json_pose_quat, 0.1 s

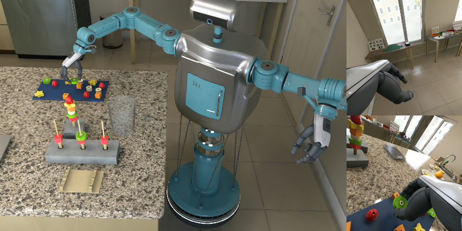R 401 -589 97, 7 14 -99, 92 -40 0, 33, tips 15 21 124, 21 69 125, 4 69 125. L 456 509 291, 34 -37 -87, -73 -68 0, 14, tips 15 -27 124, 15 -67 125, 7 -44 74. Base. Camera 1266 604 991, -65 -44 -62, -59 81 4
{"right": {"position": [0.401, -0.589, 0.097], "rotation": [0.042, -0.834, -0.546, -0.068], "gripper": 0.033, "thumb": [0.015, 0.021, 0.124], "index": [0.021, 0.069, 0.125], "middle": [0.004, 0.069, 0.125]}, "left": {"position": [0.456, 0.509, 0.291], "rotation": [0.104, 0.885, -0.387, 0.236], "gripper": 0.014, "thumb": [0.015, -0.027, 0.124], "index": [0.015, -0.067, 0.125], "middle": [0.007, -0.044, 0.074]}, "base": [0.000, 0.000, 0.000]}

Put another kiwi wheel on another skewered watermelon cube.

{"right": {"position": [0.417, -0.557, 0.140], "rotation": [0.043, -0.825, -0.560, -0.067], "gripper": 0.018, "thumb": [0.016, 0.026, 0.123], "index": [0.021, 0.066, 0.125], "middle": [0.005, 0.068, 0.124]}, "left": {"index": [0.016, -0.066, 0.125], "middle": [0.006, -0.044, 0.074]}}
